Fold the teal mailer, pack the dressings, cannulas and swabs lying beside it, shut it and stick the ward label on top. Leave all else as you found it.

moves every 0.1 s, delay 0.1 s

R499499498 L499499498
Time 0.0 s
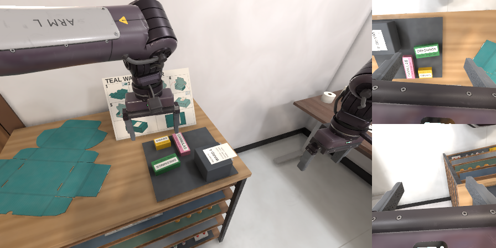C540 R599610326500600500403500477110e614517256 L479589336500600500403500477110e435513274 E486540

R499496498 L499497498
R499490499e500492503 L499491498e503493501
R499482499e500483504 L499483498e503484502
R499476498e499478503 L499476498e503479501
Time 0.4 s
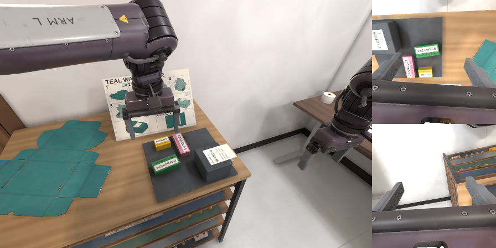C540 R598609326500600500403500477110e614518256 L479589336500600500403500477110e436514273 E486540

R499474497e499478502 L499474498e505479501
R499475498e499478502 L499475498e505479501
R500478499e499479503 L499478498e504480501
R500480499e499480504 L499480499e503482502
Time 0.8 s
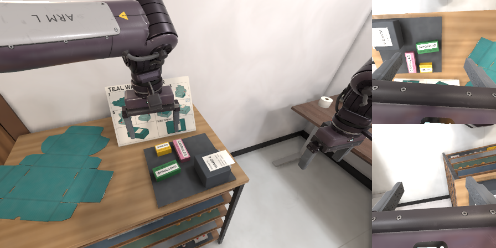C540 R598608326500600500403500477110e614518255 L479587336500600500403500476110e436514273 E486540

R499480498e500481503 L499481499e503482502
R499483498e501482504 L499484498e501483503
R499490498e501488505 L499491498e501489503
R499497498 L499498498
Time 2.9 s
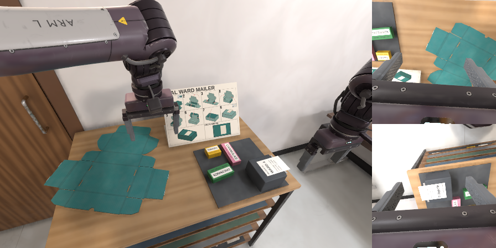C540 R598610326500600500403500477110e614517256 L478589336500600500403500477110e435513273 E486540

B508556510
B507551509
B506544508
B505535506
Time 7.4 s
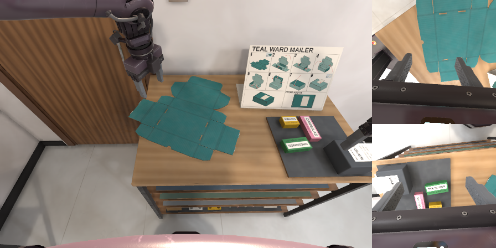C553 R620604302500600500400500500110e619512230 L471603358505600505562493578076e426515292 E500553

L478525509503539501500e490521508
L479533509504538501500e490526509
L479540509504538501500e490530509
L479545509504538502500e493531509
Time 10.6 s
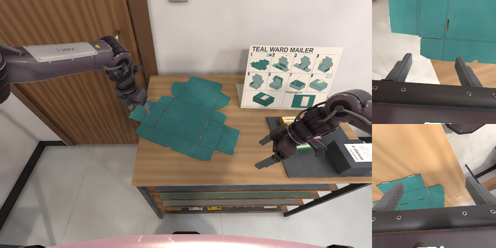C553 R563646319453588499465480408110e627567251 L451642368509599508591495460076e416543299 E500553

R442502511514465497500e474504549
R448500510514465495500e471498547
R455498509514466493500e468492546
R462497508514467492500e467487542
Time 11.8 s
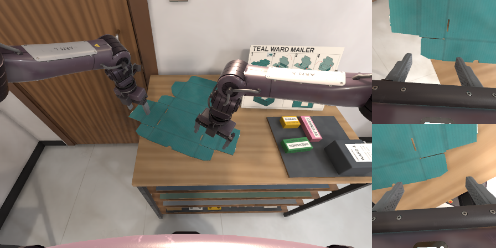C554 R523644334492599506584510447110e591553296 L452642368509599508591495460076e417542298 E500553

R500496506504491495500e488489505
R500497504503494497500
hold
R501498499501500499500
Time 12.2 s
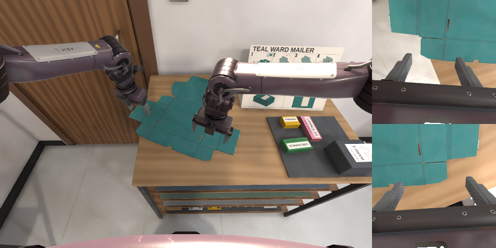C554 R523642337499599511592506461110e586548298 L452642368509599508591495459076e417543298 E500553

hold
R500499498500500500500
hold
R500512499500500500466 L500512499
R500533499 L500533499
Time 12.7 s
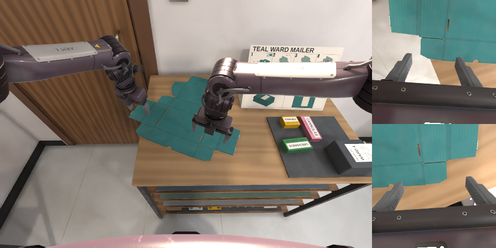C554 R523642337500599512592505461110e586547298 L452642368509599508591495460076e417543298 E500553

R500547498 L500547499
R500549498 L500549499
R500544498500500501500 L500543498e513534503
R500536498 L500536497e512533501
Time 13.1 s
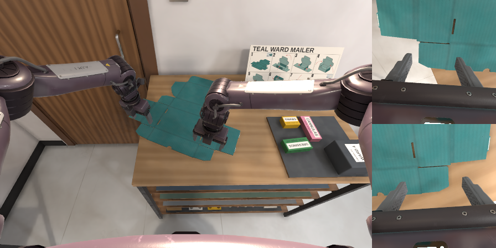C554 R523658337500599511592505461098e583557300 L452658368509599507591495459076e421554301 E500553

R501525498 L500525497e512524501
R500514498 L500514498e511513501
R500508498 L501507499
R500506499 L500505499
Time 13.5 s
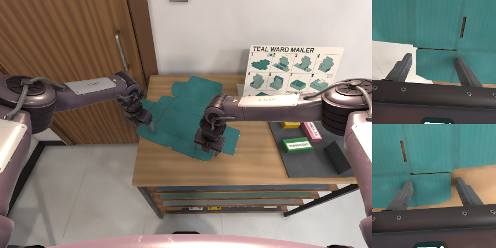C554 R523673336499599511592505461076e580564300 L452673367509599507591495459076e424563301 E500553

R501505499 L500503498
L500503498
R501505499
hold
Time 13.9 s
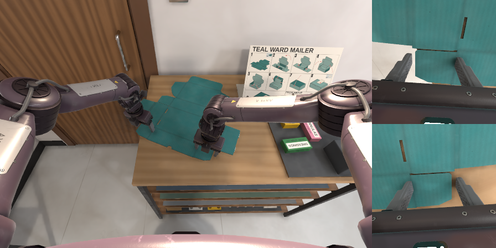C553 R523673337500599511592504461076e579565301 L452674368509599508591495460076e425564302 E500553

hold
R498503500 L503501497
R496502501 L505500496
R493501502 L507500495500500500500
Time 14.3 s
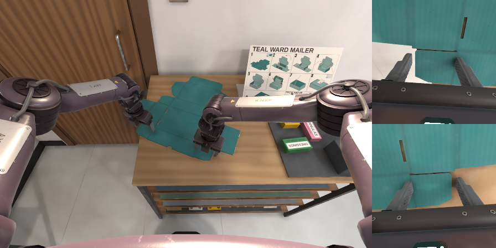C553 R523673337501599510592504461076e578565301 L452674368509599508591495460075e425564302 E500553

R492501503 L506500496
R493501502 L504498497
R495500500 L503497495500500500500
R500500494501497502500 L505497483500497500500
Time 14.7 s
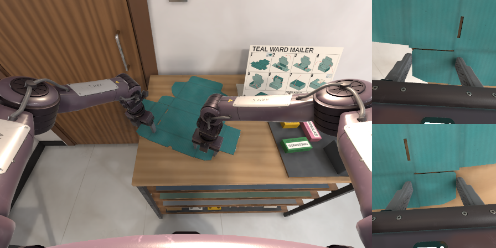C553 R521673337501599510592503461077e577565301 L453673367509599508591495460077e424564301 E500553

R505500486501494502500 L508498470500495499500
R508500480501494502500 L512497463500494498500
R510500478501494502500e515497495 L513497461499494499500
R510500479501493502500e514496495 L514498462499494499500
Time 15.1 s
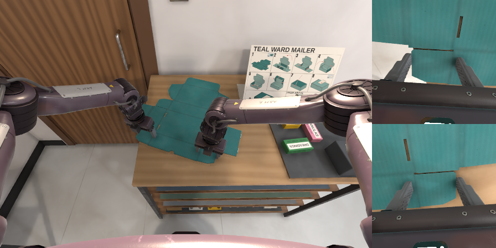C554 R525673332500599511594504467077e583564299 L455673357508599509594496467078e416561297 E500553

R509500481500493502500e513497495 L513499464499494498500
R509500482500493502500 L513499464499494498500
R508500482500493502500 L513499463499494498500
R508500481500493502500 L513499463499494498500
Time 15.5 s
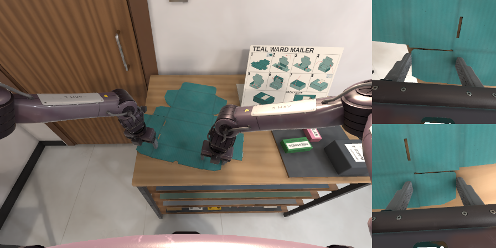C553 R530673325499599511597504477077e589562297 L458673342506599510597496476078e407561294 E500553

R508500480500493502500 L514499463499494498500
R508500480500494502500 L514499463500494498500
R508500481500494502500 L515499464500493499500e496503497
R508500481500493502500 L515498464499493499500e499502499
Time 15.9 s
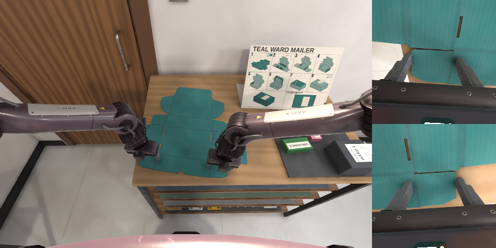C553 R534673317497599511599504488077e595561294 L461673327506599511599496486078e402562291 E500553

R507500482500493502500 L515498464499494498500e498504498
R506500482499493502500 L515499464500494498500e499506498
R506500482499494502500e513503490 L513499466500494498500
R506497488500496502500e513504489 L506496479500496498500
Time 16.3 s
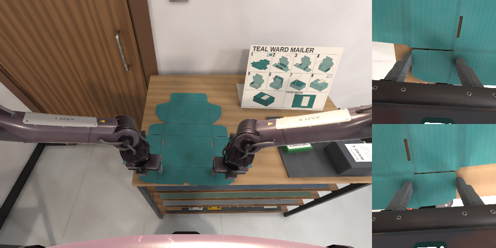C553 R539673310497599510600504498078e600559291 L465673312504599511600496497078e401564290 E500553

R507493496500499502513e513502489 L498493493499499498512
R512488507499500501500 L489489507
R517486517498500500500 L481487518498500500500
R523488530496500500500 L474490530496500500500
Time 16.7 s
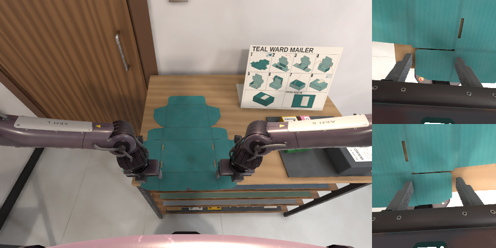C553 R543671309495599510600505502076e606559286 L464670309505599510600495500081e397563288 E500553

R530493539495500500500 L469494539495500500500
R534495545494500500500 L466495543494500500500
R532496543495500500500 L468496541495500500500
R519497525497500500500 L481497524497500500500
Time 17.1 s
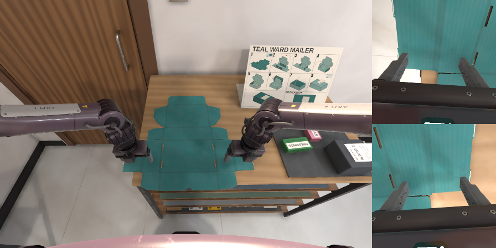C553 R556667326495600502600505501090e607556285 L451667325505600503600495501090e395559286 E500553

R506498506 L493498506
hold
R500499497
hold
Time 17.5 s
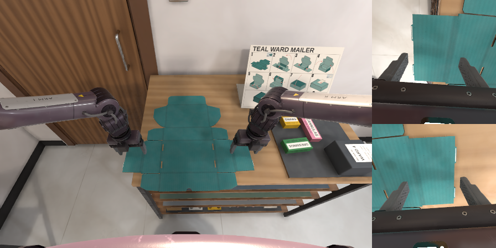C554 R560666332495600499600505501090e606555286 L446666331505600500600495501090e396558286 E500553

hold
hold
R500500499
R500500498
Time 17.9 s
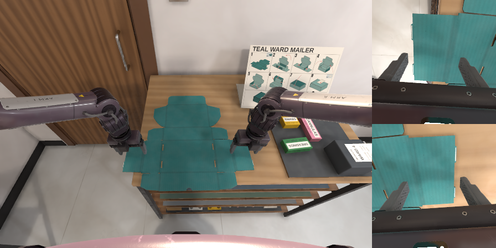C554 R560666332495600499600505501090e606555286 L446666331505600500600495501090e396558287 E500553

hold
hold
hold
R500509500 L500510500
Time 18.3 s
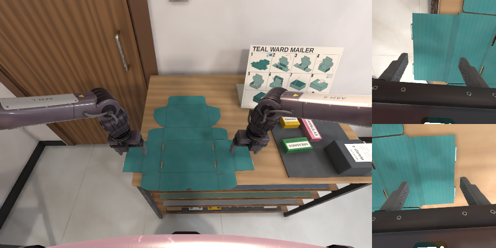C553 R560667332495600500600505501090e606555286 L446666331505600500600495501090e396558287 E500553

R500517500 L501519500
R501516500e492507507 L500518499e509507506
R500510500 L500511499
R497504500501501501500 L503504499
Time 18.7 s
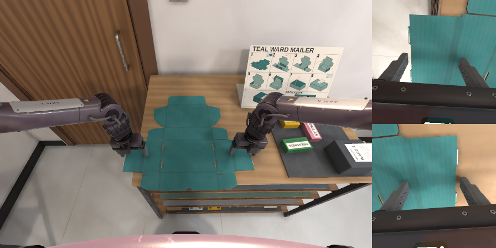C554 R561672332495600499600505501090e604558288 L446673331505600500600495501090e398561288 E500553

R495501498 L504501498
R493501498 L505500498
R492501498 L506500499
R493501498
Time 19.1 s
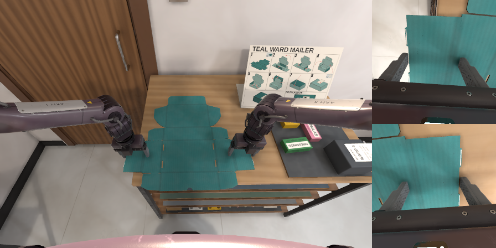C553 R560673333495600500600505500092e603558289 L447674331505600500600495501090e399561289 E500553

R494500498 L503499500
R494495498 L503495500
R494490498 L503489499
R493484499 L505483499
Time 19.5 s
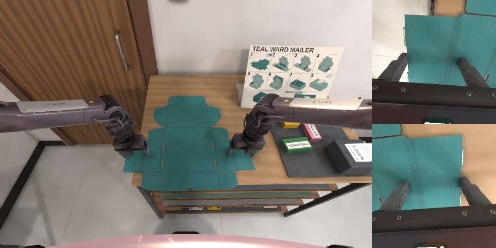C553 R559673332496600500600504500092e603558289 L448673331505600500600495501091e399561289 E500553

R491480499 L507480499
R489479499 L511480499
R486480499500499501500 L514481499
R484484499500499498500 L516484500500500502500
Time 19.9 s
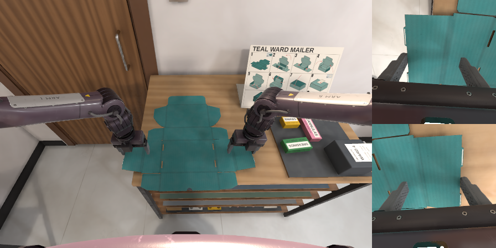C553 R557665332496600500600504500092e604555288 L449666331504600500600496501092e398558289 E500553

R482487500500500494500 L518487500500500506500
R480491500500500491500 L520490500500501509500
R478494500501500489500 L521494500500501511500
R478497500501500489500 L520497500500500511500
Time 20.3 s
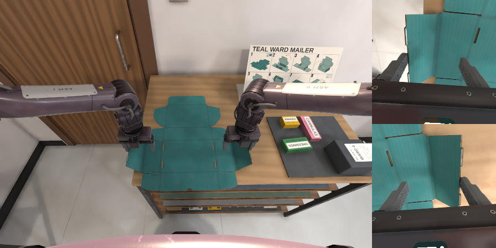C553 R553660333504600500600496500092e597552294 L454660332496600500600504502091e406555295 E500553

R480499500500499492500 L517498500500500509500
R493501499500499501500 L504500499500500501500
R508502499501499509500 L490501499501500492500
R517505499501500513500e535498483 L482503498501500488500
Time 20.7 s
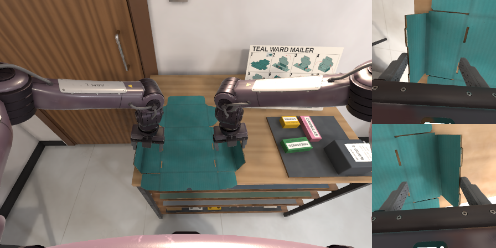C553 R546658332519598500598481500091e586552299 L461659331482598500598518501090e417555300 E500553

R519507499500500513500e534501482 L479505498500500488500
R519510499500500512500 L479509499500500490500
R516509502500500510500 L483509502500500491500
R505500517500500506500 L495500517500500494500
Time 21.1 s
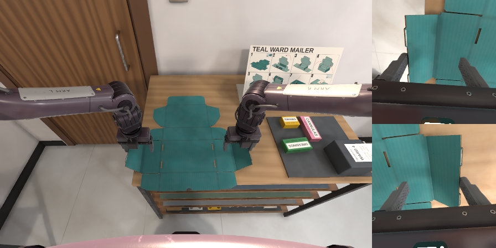C553 R554662333501600500600499500090e601553291 L452662331499600500600501501090e402556292 E500553

R494493533500500503470 L506493534500500497470
R484497541500500502500 L515497542500500498500
R479506541500500502500 L520506541500500498500e541505523
R476515535 L523515535e545512520
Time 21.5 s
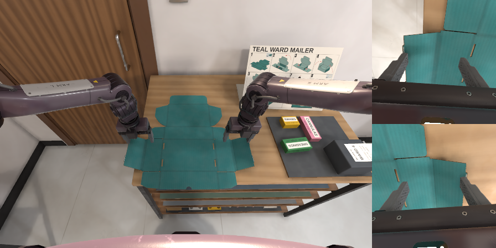C553 R553661345495600500600505501090e596554294 L454662344505600500600495501090e407558295 E500553

R478519526501500501500 L522518527501500499500e542519515
R487512512 L513513512e527513508
R496503502 L504503502
L500498498
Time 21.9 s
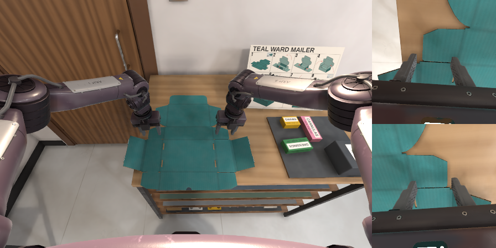C554 R544668356493600499600507501060e581560299 L462668355507600499600493501060e422562299 E500553

hold
R500499499
hold
hold
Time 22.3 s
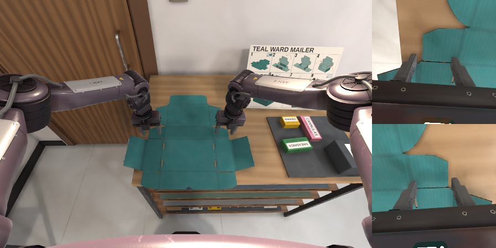C553 R544668357493600500600507501060e581561300 L462668356507600500600493501060e422562301 E500553

hold
hold
hold
hold
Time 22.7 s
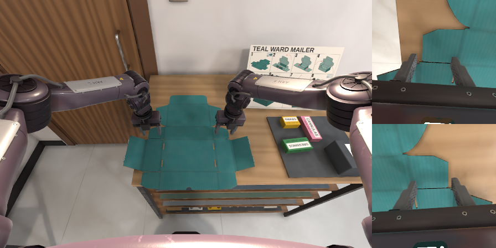C554 R544668357493600500600507501060e581560300 L462668356507600500600493501060e422562300 E500553

R501498498 L499499498
L499499497
hold
hold
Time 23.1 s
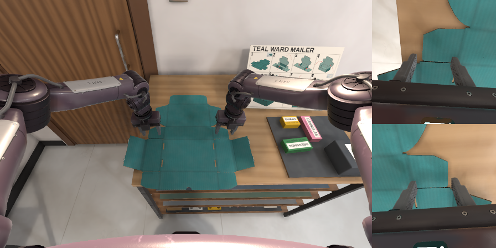C554 R544668357493600500600507501060e581560300 L462668356507600500600493501060e421562300 E500553

hold
R501505499 L501504503500501500500
R502510499 L503509506500502500500
R502513499500501500500 L503512503
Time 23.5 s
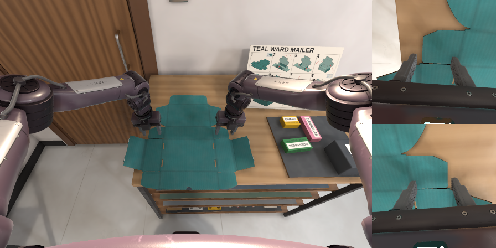C553 R544669357493600500600507501060e581561300 L462670357507600500600493500060e423562301 E500553

R501512499 L501511500
R497506498 L503507498
R494501498500500500500 L505501498
R493501499 L507501498
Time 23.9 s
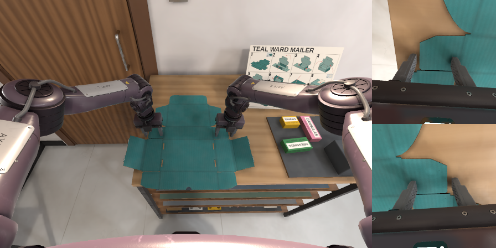C553 R544673358493600500600507500061e579564301 L463673358507600500600493500060e427565301 E500553

R492500499 L508500498
R493495499 L507496498
R496489498 L504489498
R494483498500500503500 L506483498
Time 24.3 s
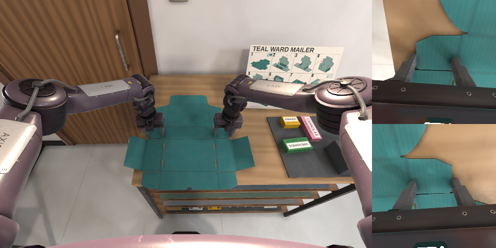C554 R543672357494600500600506499062e577564300 L465672358506600500600494500061e428565301 E500553

R492480498500500504500 L508480498501500497500
R489479498500500506500 L510479498501500494500
R486479498500499507500 L513479498500501492500
R484480498500499509500 L516481498500501491500
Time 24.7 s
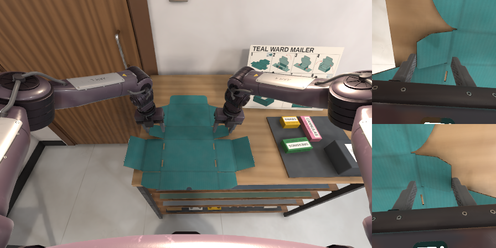C554 R541664358489599500599511499062e581560300 L467664358510599501599490500061e424561301 E500553

R481483499500500511500 L518483498500500489500
R478487499500500512500 L522486498500500488500
R475491498500499513493e503502499 L525491498499501487494
R474498498500499513500 L526498498499501487500
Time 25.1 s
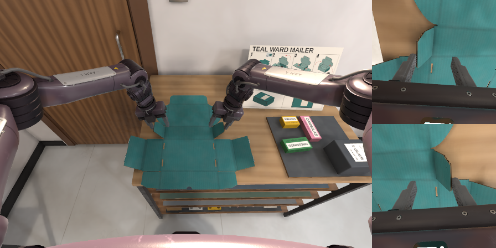C553 R534656358476597500597524499062e586558300 L474656359524597501597476500061e419559301 E500553

R474505499499499514489 L525506498499501487489
R476513499499500515500 L524514498499501485500
R479520499499500515500 L520520498499500485500
R485526499499500514500 L514526498499499486500
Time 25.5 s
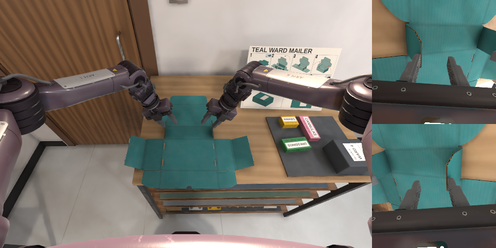C553 R524655360458591500591542499050e587560300 L484655360542591500591458499049e418562302 E500553

R482516500501500515500 L517516501501500485500
R487509497502500513500 L511510497501500487500
R491508494501500510500 L509508494501500490500
R494509496500500508500 L507508496501500492500
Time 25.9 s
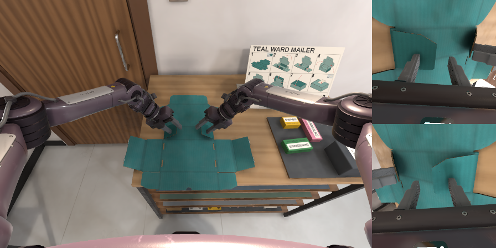C554 R518663357441581500581559500050e588569295 L490664357559581500581441499050e417571296 E500553

R495509498500500506500 L505509498500500494500
R497506499 L502507499
hold
hold
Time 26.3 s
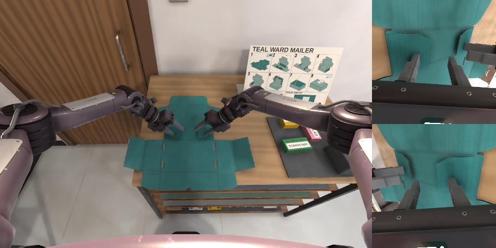C553 R516666357436577500577564499050e587574295 L491667358564577500577436499049e417576296 E500553

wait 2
R500500499 L500500499
R501493500500500496500 L499494499500500504500
R502486500500500492500 L497486499500500508500
R507480499500500489500 L493479499501500511500
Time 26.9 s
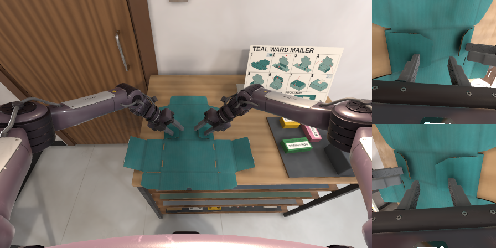C554 R516665357439579500579561499050e587573295 L491665358561579499579439499050e418575296 E500553

R513478497500500487500 L487478498501500513500
R519478497500500487500 L482479498500500513500
R522481498500500487500 L478481499500500513500
R520481499500500490500 L480481499500500510500
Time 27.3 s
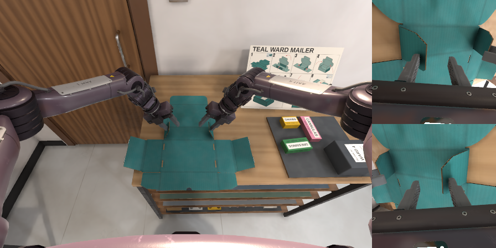C554 R523656357455589500589545499050e589563296 L485656358545589500589455499050e416565298 E500553

R514482499500500494500 L485482499499500506500
R508489499 L492488499
R502496498 L498496498
hold
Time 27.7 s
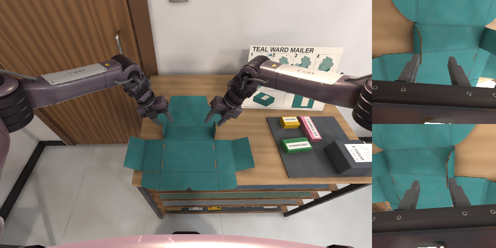C554 R528650357462593500593538499050e591557296 L479650358538593500593462500050e414559298 E500553

hold
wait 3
R499500499
hold
hold
